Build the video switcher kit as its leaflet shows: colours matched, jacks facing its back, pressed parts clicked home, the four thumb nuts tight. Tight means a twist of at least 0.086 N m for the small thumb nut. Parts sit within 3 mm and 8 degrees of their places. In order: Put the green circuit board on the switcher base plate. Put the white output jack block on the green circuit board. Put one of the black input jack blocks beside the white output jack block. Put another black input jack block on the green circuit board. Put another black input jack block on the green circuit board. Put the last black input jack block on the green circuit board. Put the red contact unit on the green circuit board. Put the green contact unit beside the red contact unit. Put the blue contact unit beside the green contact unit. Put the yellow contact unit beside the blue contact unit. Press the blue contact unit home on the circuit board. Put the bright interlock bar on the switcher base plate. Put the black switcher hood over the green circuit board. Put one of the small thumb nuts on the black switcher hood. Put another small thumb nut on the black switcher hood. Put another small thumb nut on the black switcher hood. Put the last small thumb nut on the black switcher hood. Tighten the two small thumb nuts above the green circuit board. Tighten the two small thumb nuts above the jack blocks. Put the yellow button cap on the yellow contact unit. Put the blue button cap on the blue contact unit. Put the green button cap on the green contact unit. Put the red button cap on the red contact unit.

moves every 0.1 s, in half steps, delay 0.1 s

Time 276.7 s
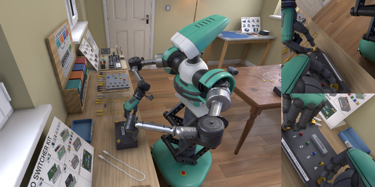C532 R485681464501600501429501429005t515537624i524557625m506558626r490540566l479539560e491629566 L491681422500600499521499402006t515463625i524444626m506442626r490460566l479461559e570620371

R498500501498400501500e511472544 L503500501503400501500e568480475
R496500501497412499500m500499500 L501498502502410503500
R496498501497418499500 L502498503501416502500
R496496501497418499500 L502500503501420502500
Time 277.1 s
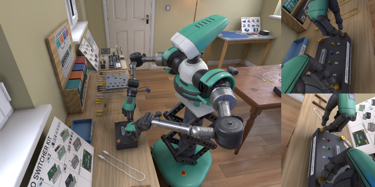C532 R484681464500600501489501401005t515537624i524557625m506557625r490540566l479539560e492625571 L492682422501600499578499437005t515463625i524444626m507443625r490460566l479461559e582616367

R497498499497418499500 L502500503501420502500e513512498
R497500499499416498500 L501500504501416502500e504538502
R496500498500406500500 L499500503500404500500
R498500497500396500500 L498498501501394502500
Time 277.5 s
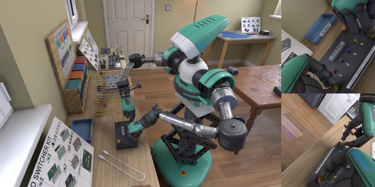C532 R484681464500600500550500413005t515537624i524557625m506557625r490540566l479539560e490627564 L492682422501600500600499494005t515463625i524444626m507443625r490460566l479461559e582621367

R499502498500390500500 L497498502501388502500
R499500498500386500500e483502395 L497500502500386500500
R498500497501384502500 L498500501499386498500
R499502496501400502500 L501502502499400498500
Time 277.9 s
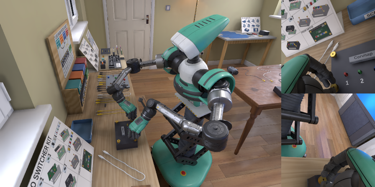C532 R483681464500600499597499477005t515537624i524557625m506557625r490540566l479539560e487628543 L491681423499600501573500569005t515463625i524444626m507443625r490460566l479461559e566628374

R501512497503454501500 L502514503499454498500
R501522502503516501500e501504509 L504524502498514497500
R501518504503568501500e500506563 L502518499496568498500
R499516506503600501500e506510596 L504514499498600497500
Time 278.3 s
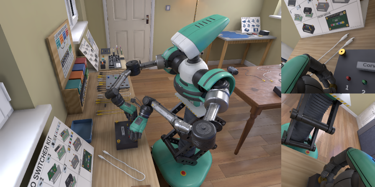C532 R484682463501600499597499476003t515537624i523554624m506555625r490540566l479539560e487628542 L491683423499600500573501568004t515463625i524444626m506445624r490460566l479461559e565629375

R498516504502614499500i501503502m500502501e512508609 L503512498499612496500m500498502
R496516505500614500500e518496607 L502512496501612497500
R498516504500606500500i501505502m500503501 L502512496499606498500t500499499i500500499m500495503
R498516504502596499500m500503501 L502512496499598498500m500494504
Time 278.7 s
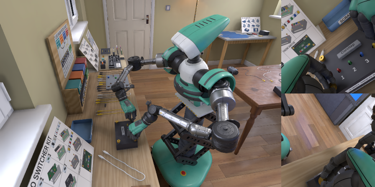C532 R484683463500600500551500414003t515537624i523554625m506556625r490540566l479539560e490627563 L492684423500600499600500496003t515463625i524443626m506447623r490460566l479461559e581623368

R499516503502590499500i501506502 L499512496502592499500m500493504
R499516503502588499500e511478536 L498510494502586499500m500492505
R501516504502586499500i501507502e507482524 L498510494501584497500i500502500m501491506
R502516503502586499500i501507503m500502502 L497512495499586498500t499500500m501490506
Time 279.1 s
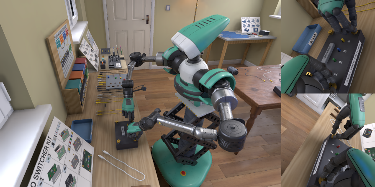C532 R484683464500600500498500400004t515537624i523554625m506557625r490540566l479539560e492624570 L492684422500600499583500444003t515463624i524443625m506447623r490460566l479461559e583621367

R503516501502588499500 L495512496502588499500m501489506
R502516499501592497500i501507502 L495512496502592499500i499501499m501488506
R501518497501602497500e488532450 L495512496501604497500i499501499m501487506
R501516497502612499500i502507502e481534423 L496512498499612498500m501486506
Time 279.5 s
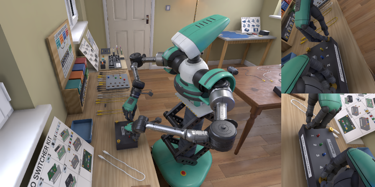C532 R485683464500600499438500422004t515537624i523555625m506557625r490540566l479539560e492626570 L492683422499600499532500405003t515463624i524443625m506447623r490460566l479461559e575624369

R501516497502616499500i502507502e481538402 L496512501501616497500m501486506
R498516497502616496500i502508502e488542391 L496512501501616497500m501485506
R498516497502616496500e498538387 L497512502498616497500m501485507e406494565
R499510498502592499500m501502502e502522408 L498508504498592497500i500501500m501484507e430488553
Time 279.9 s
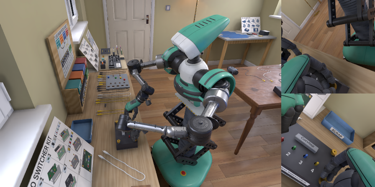C532 R485683463500600499400500503003t515537624i523554624m506556625r490540566l479539560e488634546 L491683422499600500443499418003t515463624i523443625m506446624r490460566l479461559e552625382

R500498500502534499500i502510503m501503502e499500464 L499496503501534497500m501484507
R500490500502474499500 L501488502502474499500m501483507
R500488500500426500500i499497499 L501490502502426499500
R501492502498398501500i499494498m499500500e502464601 L504496502502398499500i500499500m500498500
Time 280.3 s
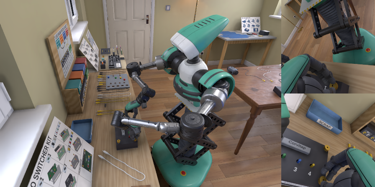C532 R484681463501600501400501495009t515537624i525563627m507558627r490540566l479539560e488632547 L491682422500600499450499413011t515463624i523444625m507430631r490460566l479461559e554624380

R502498503498386501500i499494498m499499499e511462611 L503496501503388501500m499510496
R501498504498386501500 L503498501503386501500m499512495
R501498504497388499500m500499499 L503498501503388501500m500509496
R499498503497392499500 L503498501504394502500
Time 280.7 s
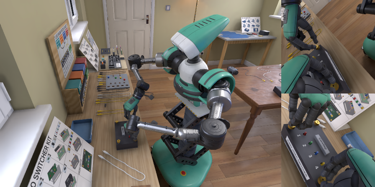C532 R485681464501600502435502424005t515537624i524557625m506557625r490540566l479539560e491626567 L491682422501600499529498404006t514463624i523443625m506442626r490460566l479461559e572623370

R497498502497402499500e509474535 L502498503502402503500
R496498501497410499500 L502500503501408502500
R494498499497416499500 L502500503503414501500
R494498499497418499500 L502498503503418501500e517484496
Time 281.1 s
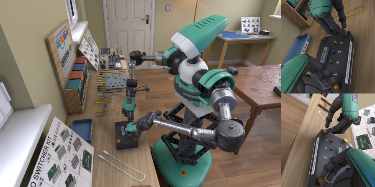C532 R484681464500600502490502401005t515537624i524557625m506557625r490540566l479539560e492622571 L492682422501600499578499438005t514463624i523443625m507443625r490460566l479461559e582621367

R496500498497418499500 L502498503501418502500
R497500499499412498500 L499498503501412502500
R499502498500406500500 L499500503501406502500
R498500497500398500500e479508420 L497500502500398500500e439516518
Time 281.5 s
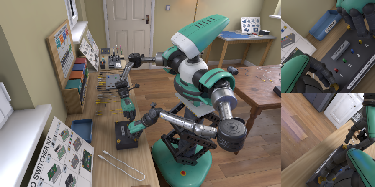C532 R484681464500600500550500413005t515537624i524557625m506557625r490540566l479539560e490624565 L492682422501600501600500495005t514463624i523443625m507443625r490460566l479461559e583620367

R498500497500392500500 L497500502500390500500
R499500498500388500500e487496393 L497500502500386500500e402520541
R499500498501386502500 L499500503499386498500
R499498498501410502500 L499498503499410498500
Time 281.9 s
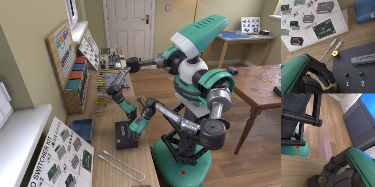C532 R483681463501600499599499484005t515537624i524557625m506557625r490540566l479539560e486625541 L491681423499600501567500574005t514463624i523443625m507443625r490460566l479461559e563626375

R502500499503454501500 L502500503498454497500
R500500500
L501500502499498498500
R500500500501500502500
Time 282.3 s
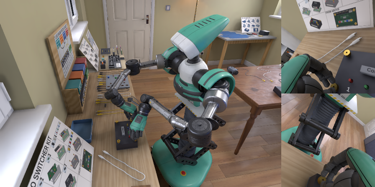C532 R483681463501600500600499505005t515537624i524557625m506557625r490540566l479539560e486625535 L492681423500600500550500586005t514463624i523443625m507443625r490460566l479461559e558628378

R500500500
R500506500500508500500 L502508499500510500500
R501518502500524500500e499504523 L502520499500526500500
R501522504500552500500e498508550 L502522499499552498500e539490473
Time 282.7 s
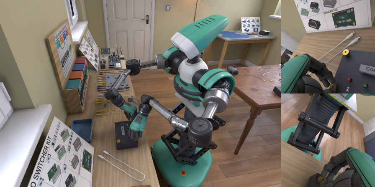C532 R483682463501600500600499500005t515537624i524557625m506557625r490540566l479539560e486625535 L491682423500600500554500584005t514463624i523443625m507443625r490460566l479461559e558628378

R499516503500586500500e501508582 L503514501499584498500e566478459
R498514504500608500500e508506604 L503512501499606498500e589474453
R498512504502614499500m500503503e513500607 L502510499499614498500m500498503e594476460
R498512504501608497500t501501500m500504504e517492595 L503510498502610499500m500496504e578478473
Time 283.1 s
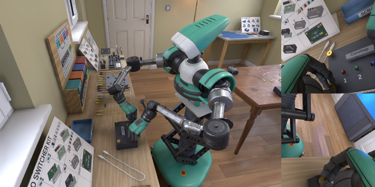C532 R484683463500600500575500433004t515536624i524556625m506554623r490540566l479539560e487625555 L492684423500600499596500526003t515463624i524443625m506447622r490460566l479461559e575622369

R499512506499598498500i500500501 L502510496502600499500m500495504e554474482
R499512506500592500500m501505504 L501510497502590499500t500500501i500501501m500493505
R501512504502586499500t500501500m501505504 L499510496500584500500m501491505
R502514503501580497500m501506504e512494531 L498510494502580499500m501490505
